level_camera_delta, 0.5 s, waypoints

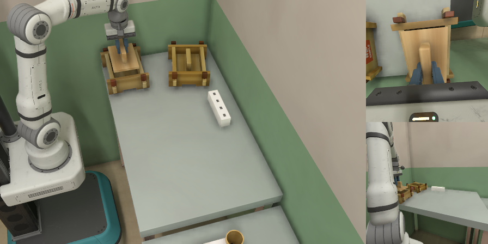R -220 1007 1220, 0 100 0, -96 0 -27, 19. Base. Camera 1152, 2 77 64, 100 -3 0

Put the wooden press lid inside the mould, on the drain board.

R500522500499502500481
